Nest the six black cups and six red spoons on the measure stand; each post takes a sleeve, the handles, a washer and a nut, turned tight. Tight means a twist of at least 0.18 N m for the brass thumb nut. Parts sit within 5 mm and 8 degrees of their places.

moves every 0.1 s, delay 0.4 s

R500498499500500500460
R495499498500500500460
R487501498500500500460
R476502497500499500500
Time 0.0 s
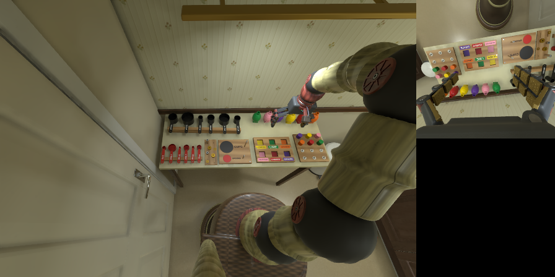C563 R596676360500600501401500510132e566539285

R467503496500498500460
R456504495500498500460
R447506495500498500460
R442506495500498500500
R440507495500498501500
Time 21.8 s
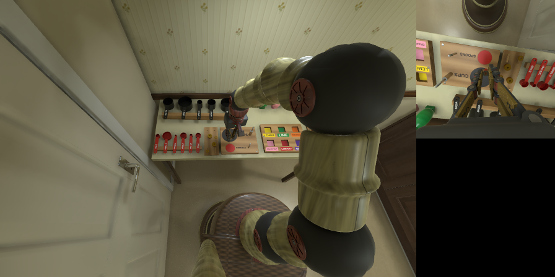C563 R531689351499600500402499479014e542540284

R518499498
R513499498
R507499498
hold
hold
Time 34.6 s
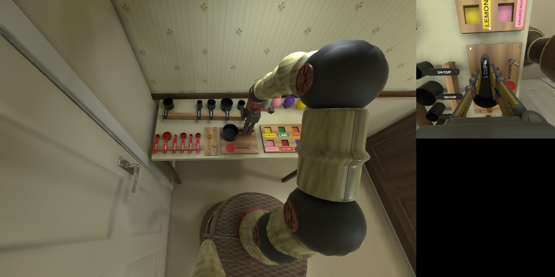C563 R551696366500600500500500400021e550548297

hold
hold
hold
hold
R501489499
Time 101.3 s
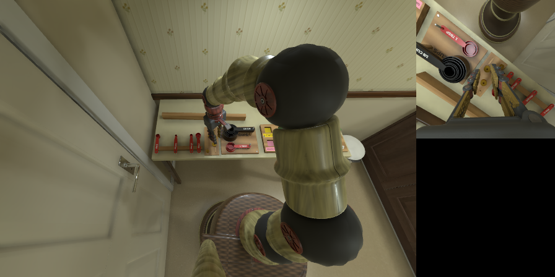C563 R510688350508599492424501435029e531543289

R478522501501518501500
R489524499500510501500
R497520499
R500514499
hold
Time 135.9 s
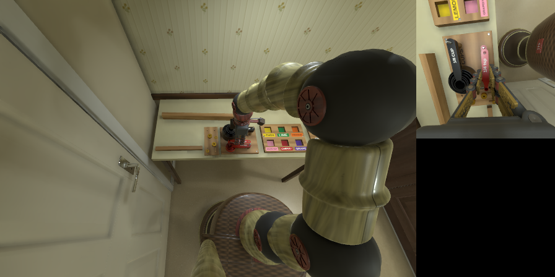C563 R539689346510600499494500400017e543540281

hold
R501499499
hold
hold
hold
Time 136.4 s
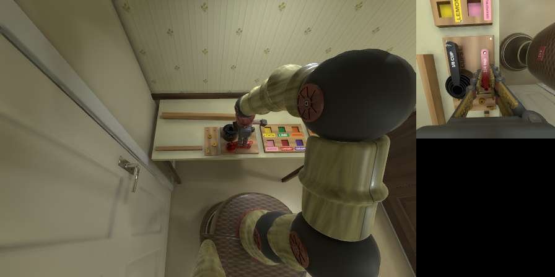C563 R542692346511599500501500400017e543540282

R500503499
R500508499
R500510499
R500509499
R501508498
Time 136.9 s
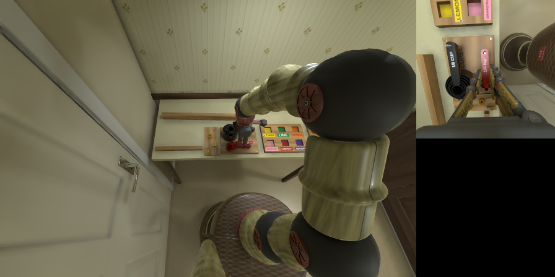C563 R542692346511599500501500400017e543541282

R501507498
R501506499
R501505499
R501503499
R501500499501500500511
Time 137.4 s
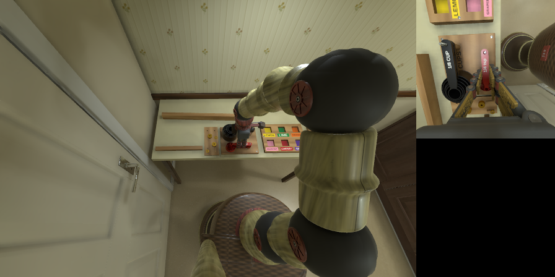C563 R542697346511599500501500400017e542543286

hold
R501498498500500500500
hold
hold
R500499500
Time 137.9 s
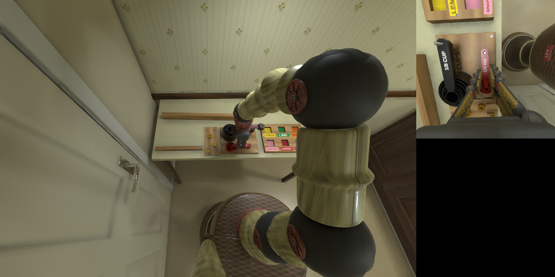C563 R542700346511599500501500400017e542544288

hold
hold
hold
R501489499
R500480498500502500500
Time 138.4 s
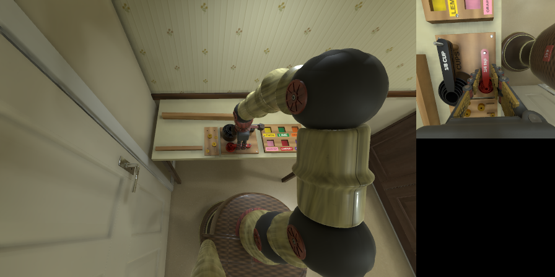C563 R542700346511599500501500400029e542544288

R493472498500509501500
R484471496500517501500
R476480496501525501500
R471492495501530502500
R470499495500532503500
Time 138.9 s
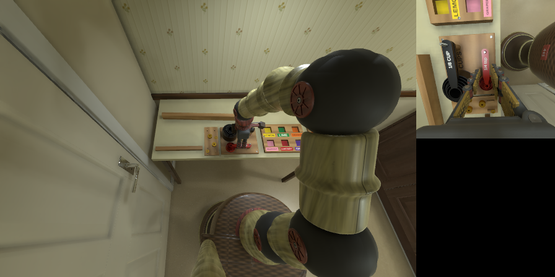C563 R542696346511599500500500400029e542542285

R470499496501532503500
R470499495501532502500
R469498494502533502500
R469499495502533502500
R470499495502532502500
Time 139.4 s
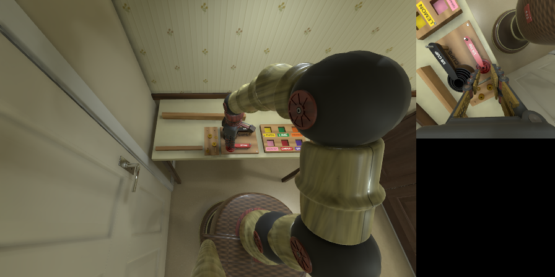C563 R527689344507600497451501413029e540540280

R470500495502532502500
R470501495502532502500
R472509496502530502500
R477518496502526501500
R486523497502517501500
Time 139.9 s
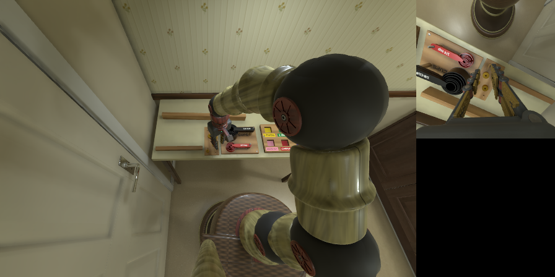C563 R513689342503600497413501450029e534540280

R494522498501508501500
R499517498
R501512498
hold
R501500499
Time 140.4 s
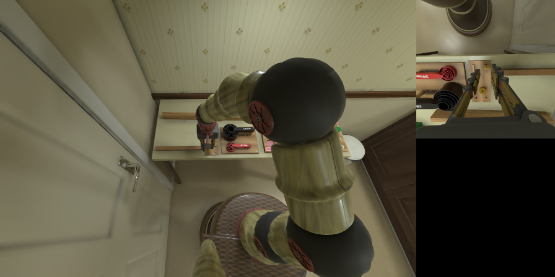C563 R499697341501600500400501498029e528544283

hold
hold
hold
hold
hold
R500504499
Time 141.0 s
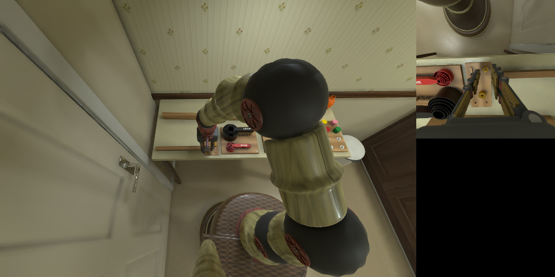C563 R499701340500600500400500498029e526547287

R500509499
R501511499
R501509500
R501508499
R501506499
hold
R501499499
R501498499500500500485
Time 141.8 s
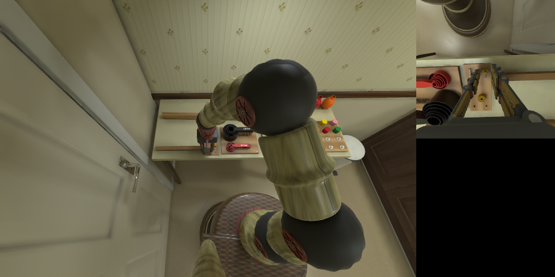C563 R499705340500600500400500498029e525549290

hold
hold
hold
hold
hold
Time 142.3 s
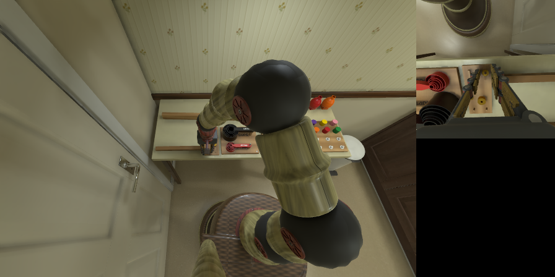C563 R499708341500600500400500498029e524550291

hold
hold
R501491499501500500497
R501482499
R501471499
R502463498
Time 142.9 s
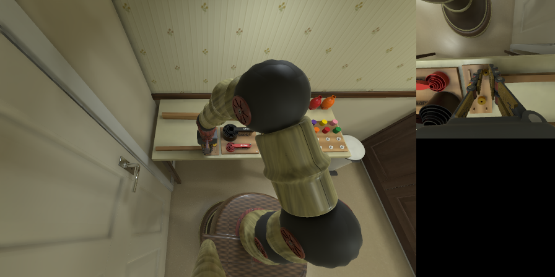C563 R499708341500600500400500498016e524550291

R503456500
R507454503
R520464509
R534477515
R543490519
